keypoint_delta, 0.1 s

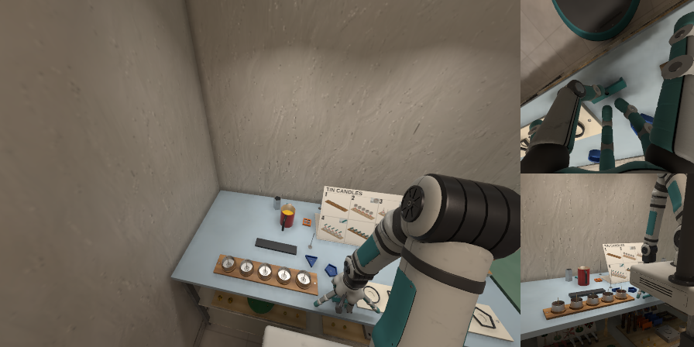R 340 833 273, 7 100 -1, 11 0 99, 25, tips 0 -21 147, 113 -36 129, 12 16 147, -12 16 147, -113 -37 129. Base. Camera 1709, 0 59 81, 100 0 0

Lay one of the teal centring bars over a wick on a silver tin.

R500514500499499496500499505t500501501i500500499m500500500r500500500l500500500 B500500500
